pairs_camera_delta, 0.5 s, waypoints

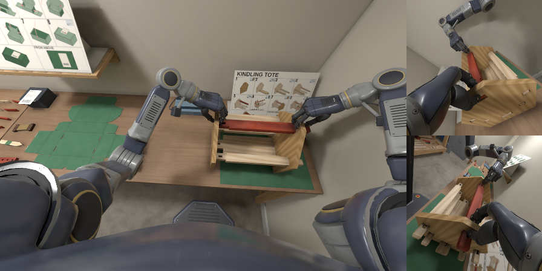R 376 -41 572, -11 49 86, -99 -14 -5, 12, tips 16 34 124, 26 60 125, 7 61 125, -10 42 56, -22 42 51. L 52 -62 588, 24 50 83, -97 5 25, 12, tips 15 -34 123, 23 -61 125, 8 -61 126, -10 -43 56, -22 -41 51. Base. Head 4 60. Camera 1604, 0 -50 -87

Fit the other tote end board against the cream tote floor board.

R: position x=+1 y=+1 z=+0 rotation rx=-0.3 ry=+0.1 rz=-0.1 grip=-11 thumb thumb_x=+3 thumb_y=+30 thumb_z=-13 index index_x=-5 index_y=-17 index_z=-7 middle middle_x=-2 middle_y=-16 middle_z=-8 ring ring_x=+0 ring_y=+0 ring_z=+0 little little_x=+1 little_y=+0 little_z=+0 | L: position x=+2 y=-1 z=-1 rotation rx=+0.0 ry=+0.2 rz=-0.1 grip=-12 thumb thumb_x=+3 thumb_y=-29 thumb_z=-13 index index_x=-2 index_y=+15 index_z=-6 middle middle_x=-2 middle_y=+16 middle_z=-8 ring ring_x=+0 ring_y=+0 ring_z=+0 little little_x=+0 little_y=+0 little_z=+0 | base forward=+0 left=+0 turn_left=+0.0 | head pan=-0.2 tilt=-0.1
